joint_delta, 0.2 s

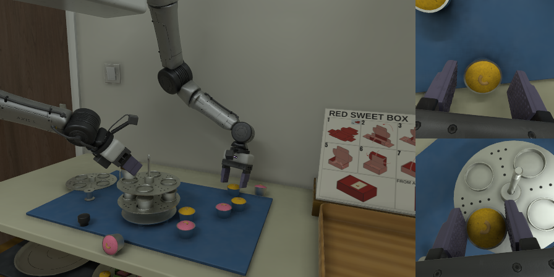R joints -36 6 -47 101 9 -34 135, 50 109 158, 18 68 -71, 97 -26 0, 48. L joints -22 28 3 80 48 -65 74, 215 420 58, 0 -26 -96, -100 0 0, 64. Torso joints 704. Base. Camera 676 -398 426, -56 80 -23, 81 58 4

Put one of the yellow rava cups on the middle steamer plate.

R508500500477510517496498 L517491492457499521479500 B500500500
